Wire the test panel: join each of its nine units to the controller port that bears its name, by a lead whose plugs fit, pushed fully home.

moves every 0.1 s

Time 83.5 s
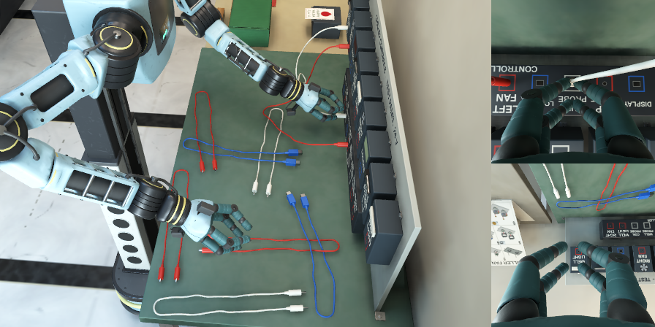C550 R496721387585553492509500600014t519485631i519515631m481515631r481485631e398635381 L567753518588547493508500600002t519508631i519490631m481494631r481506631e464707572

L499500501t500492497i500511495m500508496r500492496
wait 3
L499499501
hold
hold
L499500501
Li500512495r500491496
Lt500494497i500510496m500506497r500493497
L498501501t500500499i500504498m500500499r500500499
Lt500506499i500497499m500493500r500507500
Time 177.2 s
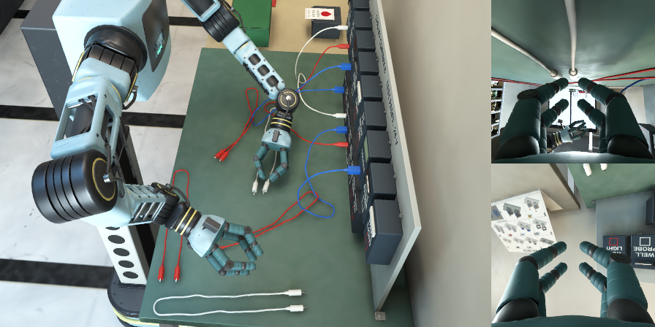C550 R500721373584538462541500591017t519483631i519517631m481517631r481483631e438636356 L514768465473552419595500469012t519514632i519486631m481486631r481514631e479700555

L499514500
L499508500
hold
L499501501
Lt500500499
hold
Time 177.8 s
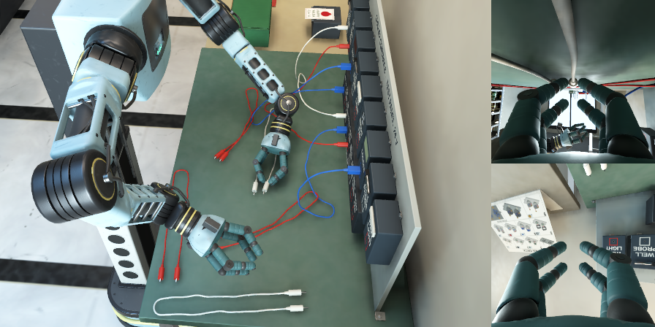C550 R500721373584538462541500591017t519483631i519517631m481517631r481483631e438636356 L514771465474553419595500469012t518514631i519486631m481486631r481514631e479700552

hold
hold
hold
L500500502
L500500503
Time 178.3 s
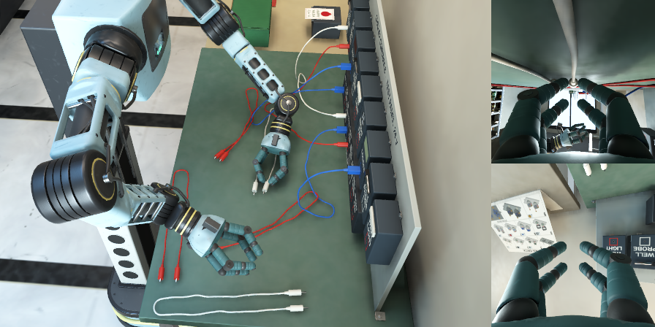C550 R500721373584538462541500591017t519483631i519517631m481517631r481483631e438636356 L514771465474553419595500469012t518514631i519486631m481486631r481514631e479700552

hold
hold
Li500499501
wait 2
Lt500496501i500505500m500505500r500494500
L499501501
Lt500496501i500506500m500505500
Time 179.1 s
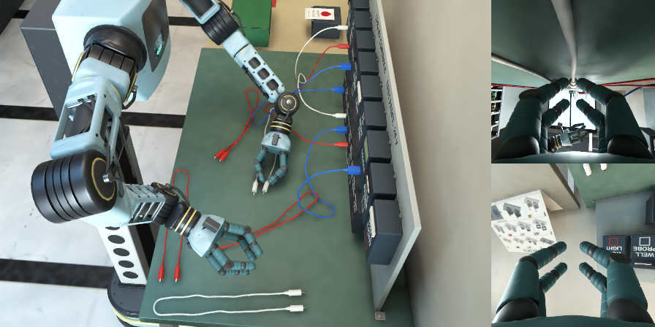C550 R500721373584538462541500591017t519483631i519517631m481517631r481483631e438636356 L514770466474553419595500469008t518512631i519487632m481488631r481511631e479700552

Lt500494500i500506500m500505500r500494500
Lt500494500i500507500m500505500r500495500
Lt500498499i500503499r500497500
L500501500t500496497i500508496m500505497r500496497
Lt500494496i500513494m500508495r500492495
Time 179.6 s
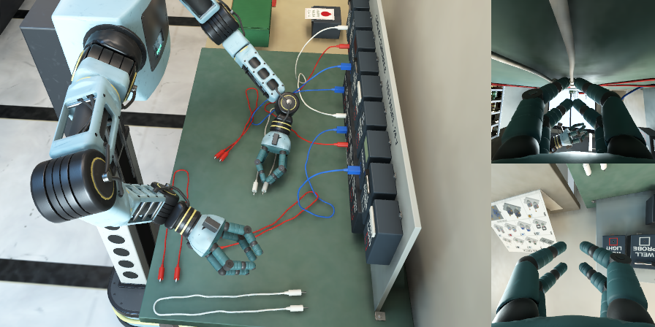C550 R500721373584538462541500591017t519483631i519517631m481517631r481483631e438636356 L514770466473553419595500469004t518508632i519488633m481493632r481507632e479700552

hold
Lt500493497m500508496r500492496
Lt500494498
hold
L499496501500500500500
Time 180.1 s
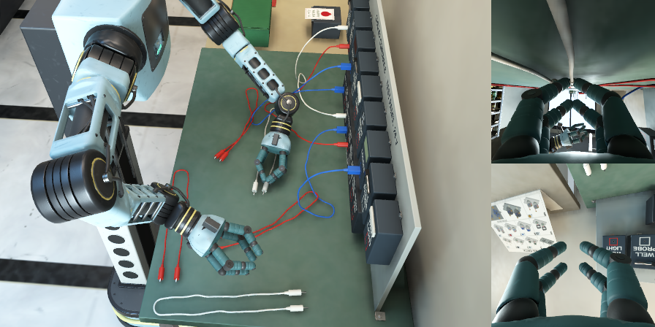C550 R500721373584538462541500591017t519483631i519517631m481517631r481483631e438636356 L514770466474553419595500469002t518507631i519489632m481494630r481506630e479700552

L499489501
L501478501500499500500i500510496m500506498r500494498
L503468504499497500500t500496499i500508497m500503499r500496499
L512461509497491500500
L524460518494482501500
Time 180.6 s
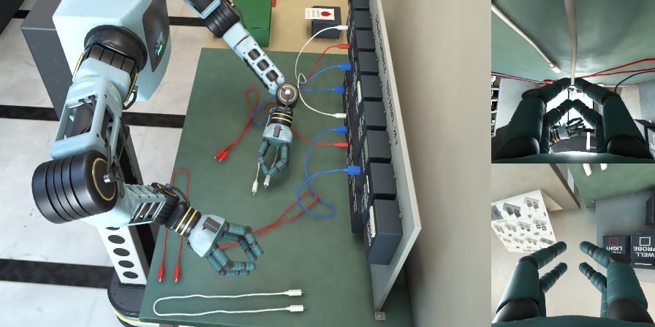C550 R500721373584538462541500591017t519483631i519517631m481517631r481483631e438636356 L516761467477553418596500473002t518508632i519489632m481493630r481506631e479698560

L535463525491475501500t500495498m500505498r500495498
L541469529490470501500i500510496m500506497r500494497
L544473530489469500500t500494497m500507497r500493497
L544476530489468499500t500493497i500511496m500508497r500492497
L542477530490467498500i500512495r500492496
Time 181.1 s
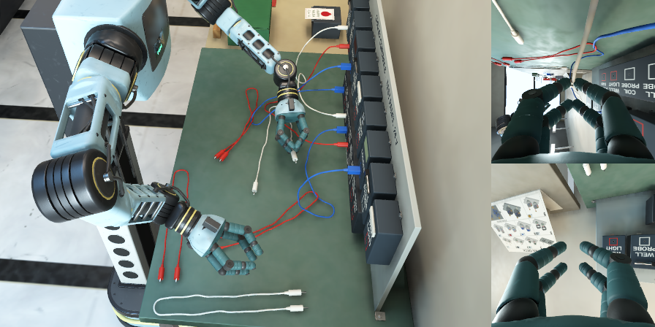C550 R500721373584538462541500591017t519483631i519517631m481517631r481483631e438636356 L534747477513541410599500514002t518508631i519490632m481493630r481505631e472697573

L539477531492466497500
L531478529494468497500
L522480525497472498500
L513481518498477499500
L508479517498477499500t500494498i500510496m500507497r500494497e537451529
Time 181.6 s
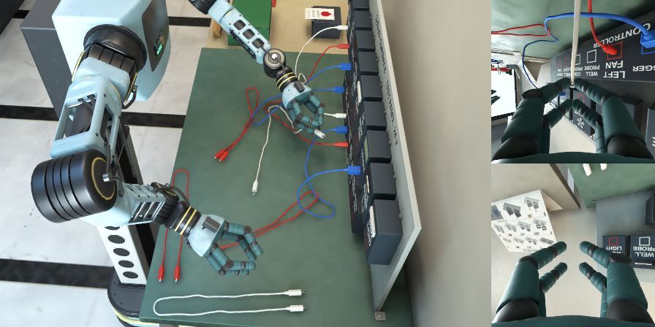C550 R500721373584538462541500591017t519483631i519517631m481517631r481483631e438636356 L548738488552534422583499555002t518508631i519490632m481493631r481505630e469692582

L504478524500473501500t500496498i500508497m500504498r500496498e540444527
L500480533504469504500t500495498m500505498
L494482536507467508500i500509497m500506498r500494498
L489481533507467509500t500494498i500510496m500507497r500493497
L488480531506468510500t500493497i500511495r500492496
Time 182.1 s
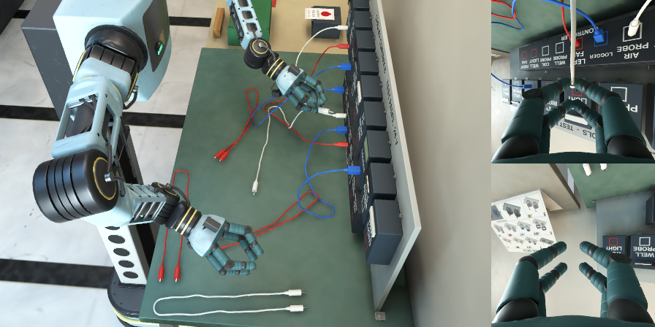C550 R500721373584538462541500591017t519483631i519517631m481517631r481483631e438636356 L549728501579539453551500586002t518508631i519490632m481494631r481506631e479674591

L492480529505469510500i500512495m500508496
L501481527503469509500
L512485522502473508500
L524493514501482505500e516501486
L530499506501490503500
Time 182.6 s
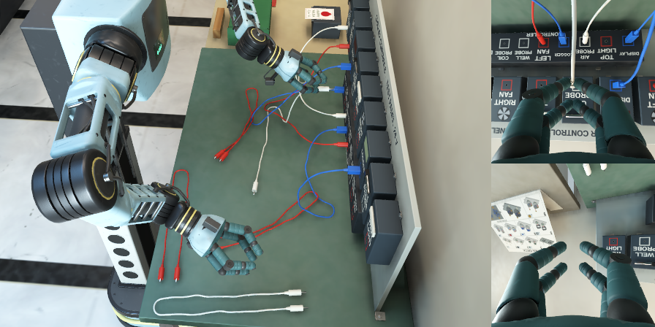C550 R500721373584538462541500591017t519483631i519517631m481517631r481483631e438636356 L551722513585552490512500599001t518508631i519490632m481494630r481506630e482673589

L529501501
L521502499
L511501499
L504501500t500494498i500510496m500506498r500493498
Lt500496498i500507497m500503498r500496498
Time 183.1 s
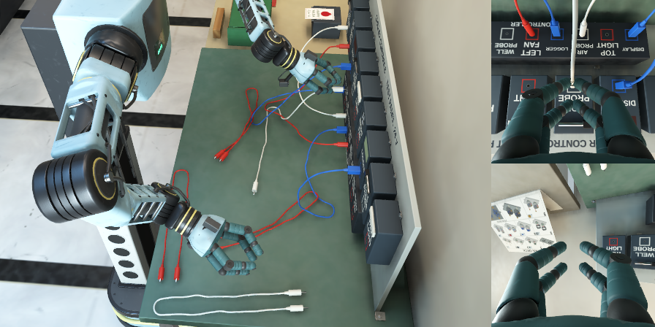C550 R500721373584538462541500591017t519483631i519517631m481517631r481483631e438636356 L560722513585553493508499600001t518508631i519490632m481494630r481506630e486674586

hold
Lm500504498r500496498
hold
hold
L499499501
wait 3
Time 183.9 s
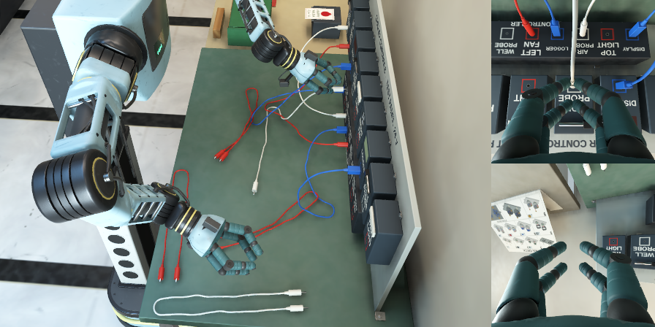C550 R500721373584538462541500591017t519483631i519517631m481517631r481483631e438636356 L560722513585553493508500600002t518508631i519490632m481493630r481506630e486674585

L502499501
L505499502500500501500
L508499502
L508499501499501501500
L508499500
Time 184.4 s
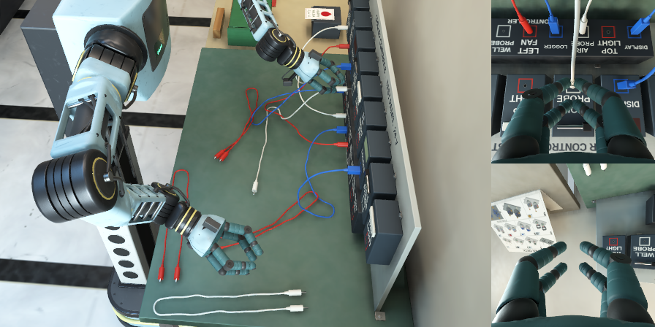C550 R500721373584538462541500591017t519483631i519517631m481517631r481483631e438636356 L563722513584554492509500600002t518508631i519490632m481493630r481506630e487673585

L506499500
L504499501500500500500
hold
hold
hold
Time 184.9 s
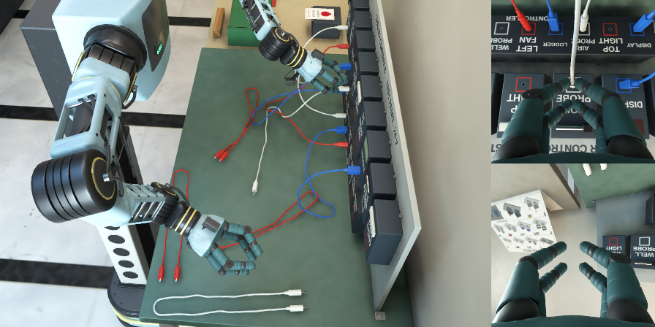C550 R500721373584538462541500591017t519483631i519517631m481517631r481483631e438636356 L564722513584554492509500600002t518508631i519490632m481493630r481506630e487673585

L504500501
L508500502500500499500
L512500501
L514500501
L515501500
